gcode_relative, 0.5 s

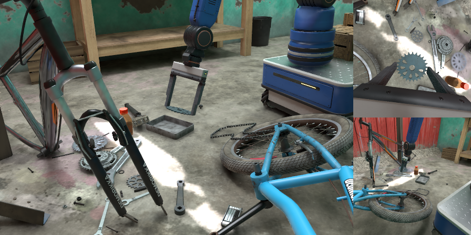R 1029 45 221, 33 5 -94, 56 -82 15, 105. Camera 1532 1149 691, -37 -84 -39, -91 42 -4

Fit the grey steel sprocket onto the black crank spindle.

G91 G1 X22.2 Y114.0 Z-2.7 A1.8 B2.3 C0.2 S94.7
